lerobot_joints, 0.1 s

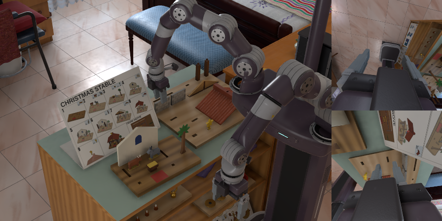R joints 66 44 16 99 -17 25 -47, 193 -547 171, -14 1 -99, -4 -100 0, 33. L joints -6 43 -3 96 0 44 5, 510 144 293, 0 0 -100, 0 -100 0, 94. Torso joints 829. Base. Camera 1380 829 1523, -52 -59 -62, -75 66 0
{"right_j1.pos": 65.6, "right_j2.pos": 44.4, "right_j3.pos": 15.8, "right_j4.pos": 99.4, "right_j5.pos": -17.1, "right_j6.pos": 25.1, "right_j7.pos": -47.4, "right_grip.pos": 35, "left_j1.pos": -5.6, "left_j2.pos": 43.2, "left_j3.pos": -3.4, "left_j4.pos": 96.1, "left_j5.pos": 0.1, "left_j6.pos": 44.1, "left_j7.pos": 5.5, "left_grip.pos": 100, "t1.pos": 828.9, "forward.pos": 0.0, "left.pos": 0.0, "turn_left.pos": 0.0}

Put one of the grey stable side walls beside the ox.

{"right_j1.pos": 71.5, "right_j2.pos": 50.4, "right_j3.pos": 14.3, "right_j4.pos": 92.4, "right_j5.pos": -21.0, "right_j6.pos": 27.8, "right_j7.pos": -50.6, "right_grip.pos": 35, "left_j1.pos": -5.6, "left_j2.pos": 43.3, "left_j3.pos": -3.4, "left_j4.pos": 96.1, "left_j5.pos": 0.0, "left_j6.pos": 44.1, "left_j7.pos": 5.5, "left_grip.pos": 100, "t1.pos": 828.9, "forward.pos": 0.0, "left.pos": 0.0, "turn_left.pos": 0.0}
